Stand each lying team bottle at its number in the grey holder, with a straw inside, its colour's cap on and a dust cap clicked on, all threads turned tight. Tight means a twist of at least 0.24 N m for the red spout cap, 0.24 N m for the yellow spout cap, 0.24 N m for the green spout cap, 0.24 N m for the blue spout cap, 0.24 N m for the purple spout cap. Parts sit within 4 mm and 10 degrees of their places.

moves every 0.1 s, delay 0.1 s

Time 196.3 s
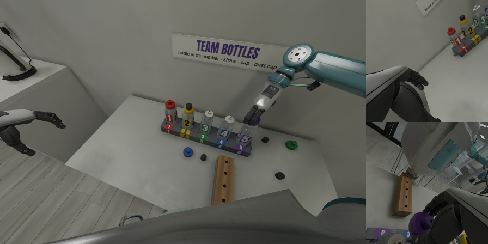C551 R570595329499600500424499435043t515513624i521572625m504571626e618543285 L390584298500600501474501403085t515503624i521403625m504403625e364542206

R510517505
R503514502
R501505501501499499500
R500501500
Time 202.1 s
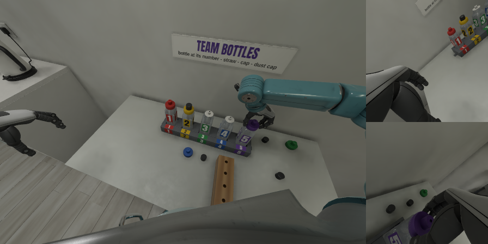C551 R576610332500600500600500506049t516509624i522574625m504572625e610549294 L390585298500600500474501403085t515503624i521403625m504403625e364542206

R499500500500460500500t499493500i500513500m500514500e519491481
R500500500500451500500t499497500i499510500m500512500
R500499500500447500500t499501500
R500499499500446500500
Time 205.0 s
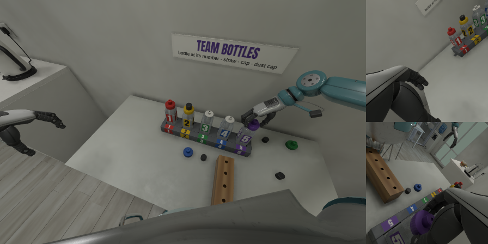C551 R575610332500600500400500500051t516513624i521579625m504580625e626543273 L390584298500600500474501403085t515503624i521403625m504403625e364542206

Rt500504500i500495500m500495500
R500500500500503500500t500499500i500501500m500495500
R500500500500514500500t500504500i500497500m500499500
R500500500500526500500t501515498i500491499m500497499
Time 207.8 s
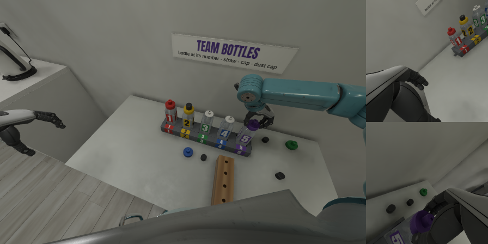C551 R576610332500600500600500496044t516516624i521575626m504574625e609549295 L390584298500600501474501403085t515503624i521403625m504403625e364542206

Rt500499500i500501500m500501500
R500500500500497499500t499499500i500502500m500502500
R500500501500487499500t500499500i500502500m500503500e504494497
R500500501500473500500t500498500i500503500m500503500
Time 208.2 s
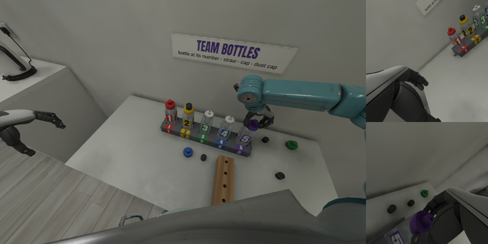C551 R576610332501600500600499506049t516513625i521578626m503577626e610548295 L390584298500600500474501403085t515503624i521403625m504403625e364542206

R500500500500460501500t500493500i500508500m500508500
R499500499500451500500t500494500i500508500m500508500
R499500500500447500500t500496500
R499500500500447500500m501503500
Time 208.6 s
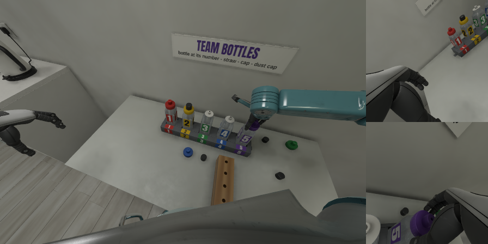C551 R575610332501600500580500560062t516508625i521585626m503584626e617546287 L390584298500600501474501403085t515503624i521403625m504403625e364542206

R500500499500447500500
R500499499500447500500
R500499499500448501500t500501500
R500500500500451501500
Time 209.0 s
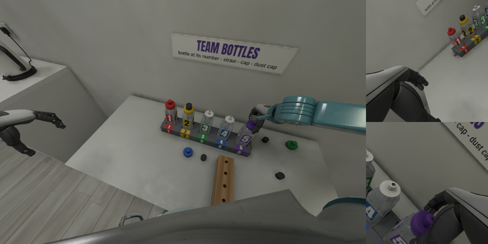C551 R575610332501600500504500600064t516507625i521586626m504586626e629542263 L390584298500600501474501403085t515503624i521403625m504403625e364542206

R500500500500457501500
R501500501500462501500
R501500501500466500500
R501500501500468500500
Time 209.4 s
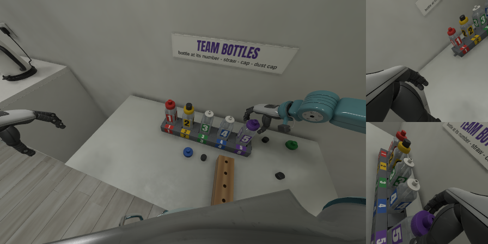C551 R575610332501600499453501588063t516508625i521586626m504586626e631541258 L390584298500600501474501403085t515503624i521403625m504403625e364542206

R500500500500467500500
R500500500500465500500
R500500499500461500500
R500500499500457500500
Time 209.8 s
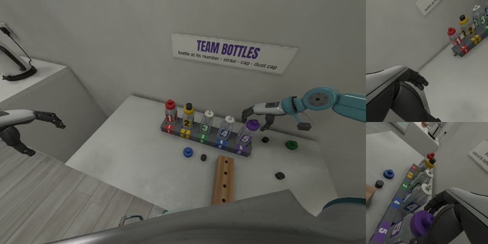C551 R575610332501600500416501555063t516508625i521586626m504586626e630541260 L390584298500600501474501403085t515503624i521403625m504403625e364542206

R499499500500459501500
R499499500500465501500e491500527
R500500500500479500500
hold
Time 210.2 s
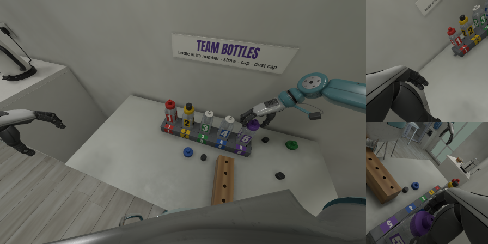C551 R575610332500600500400500501063t516508625i521586626m504586626e626542272 L390584298500600500474501403085t515503624i521403625m504403625e364542206

R500501499
R500500500500500500500
hold
R500500500
Rt500502500i500498500m500497500
R500500499t500504500i500496500m500495500
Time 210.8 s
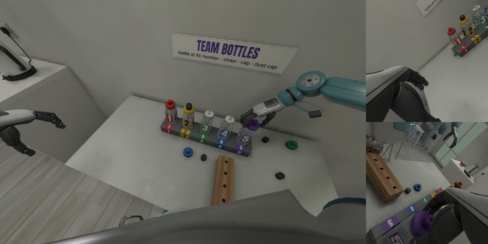C551 R575610332500600500400500500062t516508625i521586626m504585626e626543273 L390584298500600501474501403085t515503624i521403625m504403625e364542206

Rm500495500
Rt499504500i500496500m500495500
R501500500t499504500i500495500m500495500
Rt500504500i500495500m500494500
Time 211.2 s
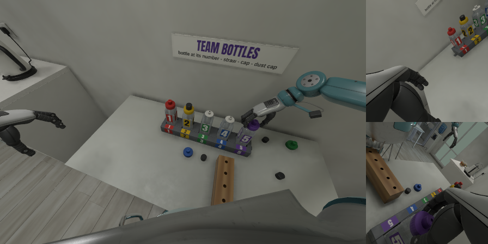C551 R575610332500600500400500501052t515513625i521580626m504579626e626543272 L390584298500600501474501403085t515503624i521403625m504403625e364542206

Rt500504500i500495500m500494500
Rt500499500i500494500m500498500
R500500500500502500500i500494500m500500499
R500501500501513500500t500505499i500497499m500497499
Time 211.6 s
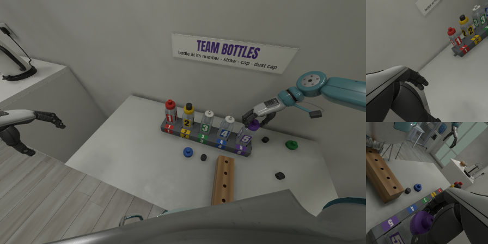C551 R575610332500600500400500502048t515512625i521575626m504576626e626543272 L390584298500600501474501403085t515503624i521403625m504403625e364542206

R500501500500525500500t501517497i500493498m500494498
R500501500500534500500t502527495i499488497m500491498
R500501500500539500500t503527495i499485497m500490498
R500500500500538500500t503527494i499483496m500489497
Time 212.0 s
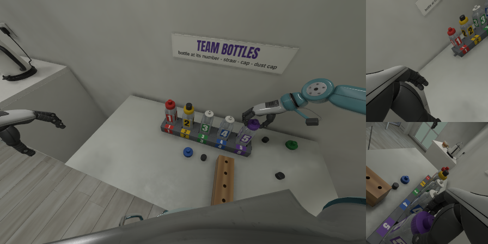C551 R575610332501600500408501540043t515516624i521574625m504575625e629542265 L390584298500600501474501403085t515503624i521403625m504403625e364542206

R500500500500535500500m500488497
R500500501500532500500
R500500501500530500500
R500501500500530500500
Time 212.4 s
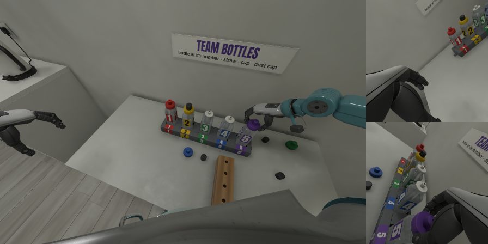C551 R575610332501600500439501579043t515516624i521574625m504575625e631541258 L390584298500600500474501403085t515503624i521403625m504403625e364542206

R500501500500531500500
R501501500500534501500
R501501501500538501500
R501501501500543500500
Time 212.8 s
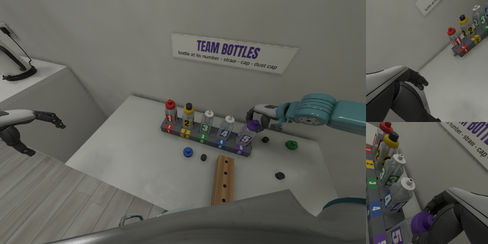C551 R575610332500600500489500599043t515516624i521574625m504575625e630542260 L390584298500600501474501403085t515503624i521403625m504403625e364542206

R500501501500547500500
R500501501500549500500e484505544
R501501501500550500500
R501501501500550500500
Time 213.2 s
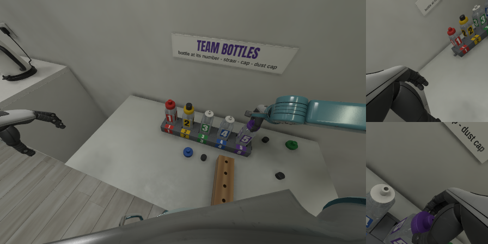C551 R575610332500600500549500587043t515516624i521574625m504575625e626544272 L390584298500600500474501403085t515503624i521403625m504403625e364541206

R501501500500550500500
R501501500499550499500
R501501500499548499500e474506531
R500500500500539500500
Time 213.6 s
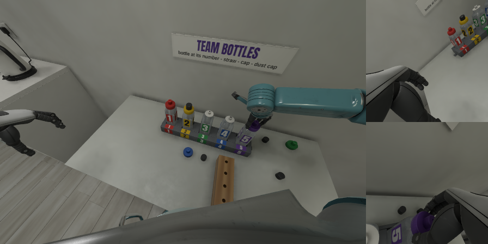C551 R576611332500600500597500524043t514516624i522573625m504575625e613547292 L390584298500600501474501403085t515503624i521403625m504403625e364542206

R500500500500528500500
R500500499500516500500
Rt510526494m500487496
hold
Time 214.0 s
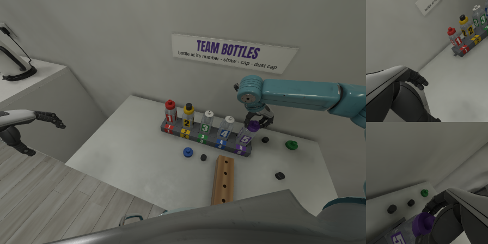C552 R576611332500600500600500498042t508517624i522572625m505576625e609549295 L390585298500600500474500403085t515503624i521403625m504403625e364542206

Rt513527494
Rt510520497i498489498m499490498
R500500498500499500500t503507499i499496499m500497499
R500500498500498500500t499500500i500501500m500501500
Rt500499500i500501500m500501500
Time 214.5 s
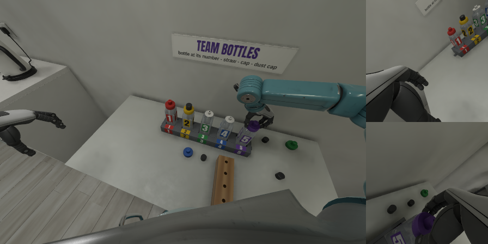C551 R576611332501600501600499500044t508515624i523573625m505576625e609549295 L390585298500600500474501403085t515503624i521403625m504403625e364542206

R500497499t500499500i500502500m500502500
R501483500t501498500i500502500m500502500e502488500
R502467501t502495500i500507500m500505500e503474500
R508460500500498500500t504491500i499512500m499510500e506467495
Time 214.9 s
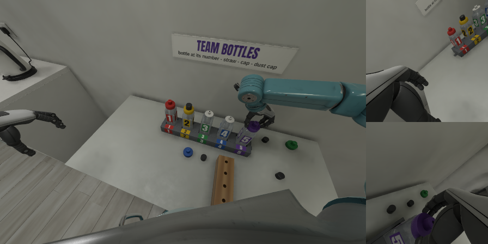C551 R576605332501600501600499500049t508513624i523576625m505579626e610543295 L390584298500600500474501403085t515503624i521403625m504403625e364542206

R516462500499495500500t505488500i499515500m499514499e513469486
R529476500499491500500t504491500i499511500m499509499e518478477
R540493500499487500500t503495501m500505500e526492466
R547509500499484500500
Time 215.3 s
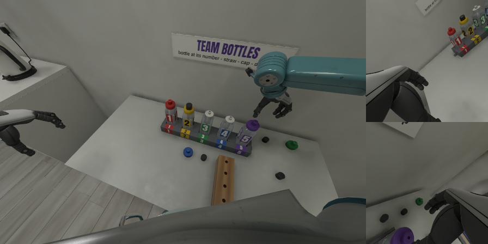C551 R583593332501600500600499507074t513502624i522590625m504592625e615534289 L390584298500600501474501403085t515503624i521403625m504403625e364542206

R549520500499482500500t501500500
R550525500500481499500t501501500
R550526499500480499500
R549527498500480499500
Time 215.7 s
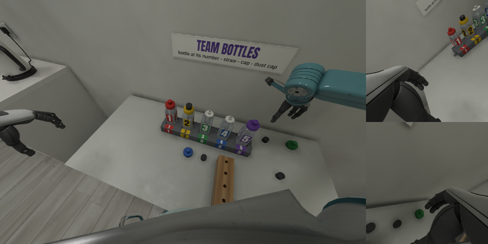C551 R604600332501600498595500532076t515501624i522592625m504593625e627539270 L390584298500600501474501403085t515503624i521403625m504403625e364542206

R549527499501480500500
R549528499501481500500
R549529498501481500500
R547532498501480500500
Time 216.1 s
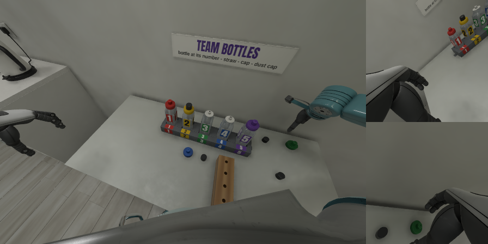C551 R627613332501600498579500561076t515501624i522592625m504593625e632544249 L390584298500600501474501403085t515503624i521403625m504403625e364542206

R543536499502481500500
R537541499502483500500
R530545499501486501500
R518541500501492501500
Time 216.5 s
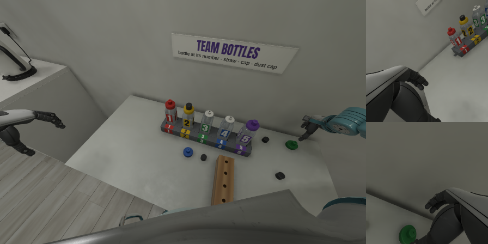C551 R644629331501600500560500580076t515501624i522592625m504593625e632544250 L390584298500600501474501403085t515503624i521403625m504403625e364542206

R508533501501497500500
R502519500
R500506500500500500500
hold
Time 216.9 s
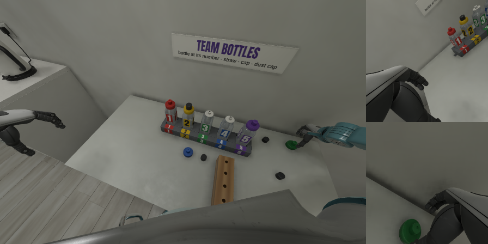C551 R648641331500600500556500583076t515501624i522592625m504593625e631544256 L390584298500600500474501403085t515503624i521403625m504403625e364542206

hold
R499510500t500502500i500497500m500497500
R499520500t500505500i500494500m500495500
R499523500
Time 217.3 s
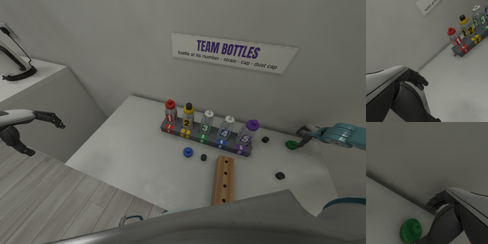C551 R648642331500600500556500583075t515502624i522591625m504592625e631545257 L390584298500600501474501403085t515503624i521403625m504403625e364542206

R499521500t500505500i500494500m500495500
R499517499t500504500i500494500m500495500e495507512
R499513499t500504500i500495500m500495500e497508506
R500508500t500504500i500495500m500495500
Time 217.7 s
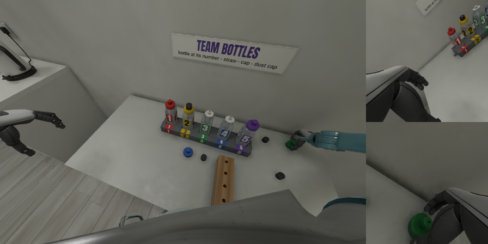C551 R647651331500600500556500583062t515507624i521583625m505586625e628547265 L390584298500600500474501403085t515503624i521403625m504403625e364542206

Rt500504500i500495500m500495500
Rt500504500i500495500m500495500
Rt500504500i500495500m500495500
Rt500504500i500495500m500495500
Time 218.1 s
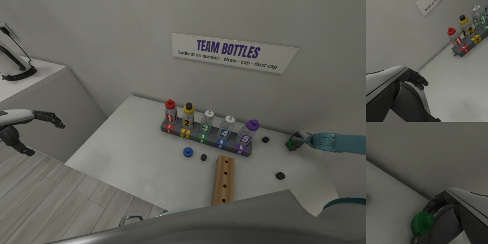C551 R647653331500600500556500583050t515512624i521577625m505579625e628548266 L390584298500600501474501403085t515503624i521403625m504403625e364542206

Rt500499500i499500500m500495500
Rt500499500i500501500m500495500
Rt500510499i500494499m500498499
R500498500t501522497i500487498m500496498
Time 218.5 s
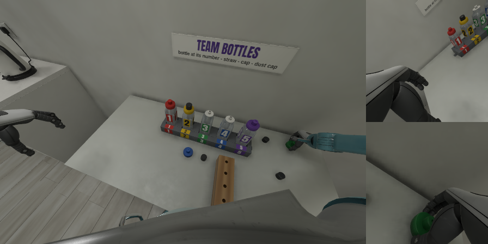C551 R647653331500600500556500583049t515512624i521576625m505575626e628548266 L390584298500600501474501403085t515503624i521403625m504403625e364542206

R500490500t502529494i499483496m500493497
R499479500m500491497
R499465500500498500500t502527494i499482496m500489498
R498458500500497500500
